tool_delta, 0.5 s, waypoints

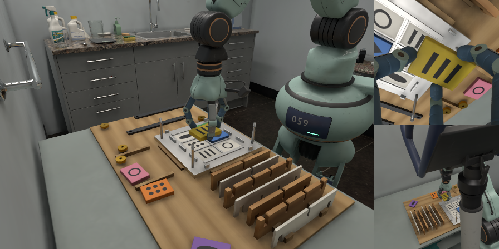R 52 313 581, 0 100 -1, -80 -1 -59, 57, tips 0 -35 146, 32 18 147, -33 18 146. Base. Camera 446, 0 46 89, 100 1 0

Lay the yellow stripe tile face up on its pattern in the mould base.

R476468561501500508485t500506499i489495498m511496497 B500500500
